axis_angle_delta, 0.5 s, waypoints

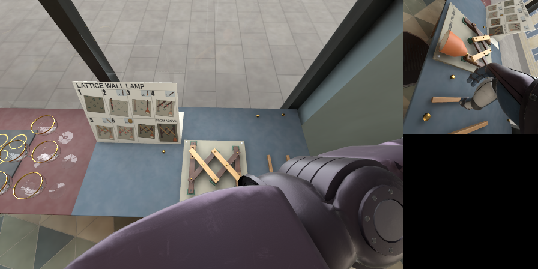R 64 -322 99, -1 -25 -97, 82 55 -15, 36, tips 13 15 105, 20 64 105, 5 64 105, -8 34 55, -17 33 50. Base. Head -22 63. Camera 108 -27 749, 42 -17 -89, -38 -92 0

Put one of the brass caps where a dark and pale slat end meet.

position: -6.5 -3.8 -3.6; rotation: 0.48 -0.11 -0.87 27.3; gripper: 3.6; thumb: 0.0 0.0 0.0; index: 0.0 0.0 0.0; middle: 0.0 0.0 0.0; little: 0.0 0.0 0.0
base: 0.0 0.0 0.0
